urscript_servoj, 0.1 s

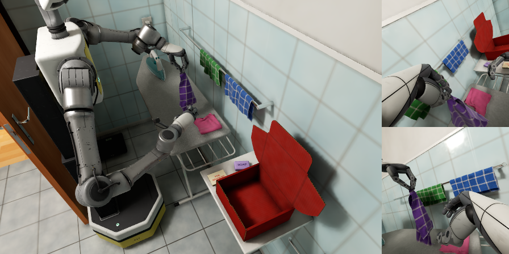R joints -15 52 -22 117 -36 10 126, 463 -221 220, 25 85 -47, 92 -5 39, 47, tips 13 19 134, 25 82 136, 7 83 136, -11 83 132. L joints 60 30 -60 134 28 -93 66, 527 -54 352, 17 -11 -98, -84 51 -20, 0, tips 19 -51 132, 26 -61 136, 6 -56 133, -11 -55 131. Torso joints 896. Base. Camera 183 -1079 999, 24 67 -70, 92 -39 -6
servoj([-0.2591, 0.9081, -0.3779, 2.0495, -0.6244, 0.1783, 2.2078]) # right
rq_move(139) # right
set_thumb([0.013, 0.019, 0.134]) # right
set_index([0.025, 0.082, 0.136]) # right
set_middle([0.007, 0.083, 0.136]) # right
set_ring([-0.011, 0.083, 0.132]) # right
servoj([1.0405, 0.5251, -1.0392, 2.3409, 0.4948, -1.6218, 1.1594]) # left
rq_move(255) # left
set_thumb([0.019, -0.051, 0.132]) # left
set_index([0.026, -0.061, 0.136]) # left
set_middle([0.006, -0.056, 0.133]) # left
set_ring([-0.011, -0.055, 0.131]) # left
set_torso([0.896])
set_base([0.000, 0.000, 0.0000])

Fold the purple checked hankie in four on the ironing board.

servoj([-0.2898, 0.8243, -0.3950, 2.0779, -0.6196, 0.0654, 2.2277]) # right
rq_move(140) # right
set_thumb([0.014, 0.020, 0.134]) # right
servoj([1.0517, 0.5002, -1.0462, 2.3243, 0.4675, -1.6951, 1.2188]) # left
set_thumb([0.020, -0.064, 0.125]) # left
set_index([0.023, -0.048, 0.131]) # left
set_base([0.000, 0.000, 0.0002])
